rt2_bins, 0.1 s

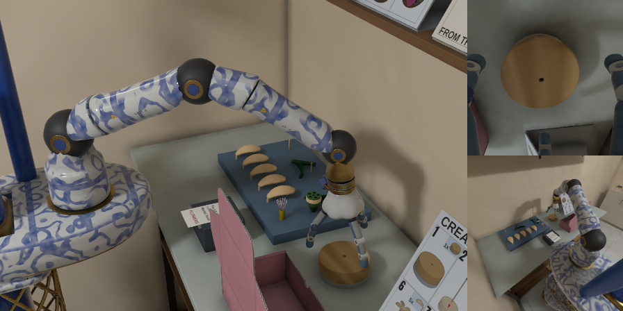R 609 -307 88, 10 -4 -99, 86 -49 10, 142, tips 0 -82 146, 71 41 147, -71 41 146. Base. Camera 23 -1288 958, 27 83 -49, 94 -34 -4

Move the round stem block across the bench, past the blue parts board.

0 127 128 120 128 128 128 0 128 128 128 128 128 128 128 128 128 128 128 128
